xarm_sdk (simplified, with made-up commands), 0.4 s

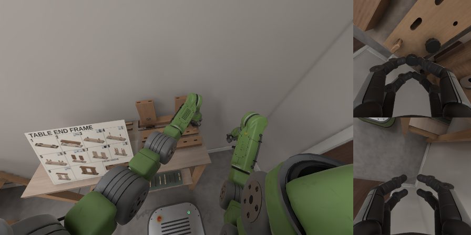R 401 -421 913, 14 -10 -99, 96 25 11, 20, tips 19 -18 147, 18 18 146, -18 18 147, -18 -18 147. L 606 -232 904, 18 -18 -97, 71 71 0, 19, tips 19 16 146, 18 -19 146, -18 -4 146, -18 6 146. Base. Camera 111 -16 1555, 65 -11 -75, -17 -98 0
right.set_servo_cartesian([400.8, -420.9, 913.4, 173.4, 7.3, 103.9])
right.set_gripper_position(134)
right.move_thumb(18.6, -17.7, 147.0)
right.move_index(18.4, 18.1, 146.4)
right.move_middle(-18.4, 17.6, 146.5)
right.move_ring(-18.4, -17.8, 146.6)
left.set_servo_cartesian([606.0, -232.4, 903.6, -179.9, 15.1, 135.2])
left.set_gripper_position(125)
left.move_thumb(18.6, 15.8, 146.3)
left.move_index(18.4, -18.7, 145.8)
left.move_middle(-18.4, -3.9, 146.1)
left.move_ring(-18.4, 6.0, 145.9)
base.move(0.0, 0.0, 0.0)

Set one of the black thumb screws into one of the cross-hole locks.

right.set_servo_cartesian([400.6, -420.9, 913.5, 173.4, 7.4, 103.9])
right.set_gripper_position(133)
right.move_index(18.4, 18.4, 146.5)
right.move_middle(-18.4, 18.1, 146.5)
right.move_ring(-18.4, -18.2, 146.7)
left.set_servo_cartesian([605.6, -232.3, 914.8, -179.9, 15.1, 135.2])
left.set_gripper_position(19)
left.move_thumb(18.6, -12.6, 129.6)
left.move_index(18.4, 20.6, 122.1)
left.move_middle(-18.4, 34.5, 115.6)
left.move_ring(-18.4, -30.5, 117.4)
